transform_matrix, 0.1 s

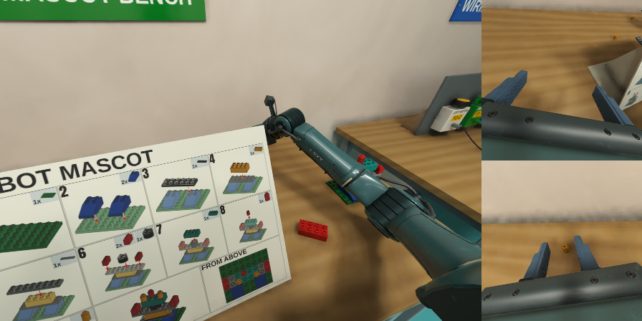R 704 -250 83, 80 21 -57, 26 -97 0, 41. L 302 435 159, 74 -34 -57, -42 -91 -1, 110. Base. Camera 114 -27 414, 79 -25 -57, -30 -95 0
right matrix: 0.547 0.260 0.796 0.704 0.146 -0.966 0.215 -0.250 0.825 -0.001 -0.566 0.083; gripper: 0.041
left matrix: 0.518 -0.422 0.744 0.302 -0.247 -0.907 -0.343 0.435 0.819 -0.006 -0.574 0.159; gripper: 0.110
base: 0.000 0.000 0.000

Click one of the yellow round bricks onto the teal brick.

right matrix: 0.537 0.260 0.803 0.706 0.141 -0.966 0.218 -0.250 0.832 -0.004 -0.555 0.063
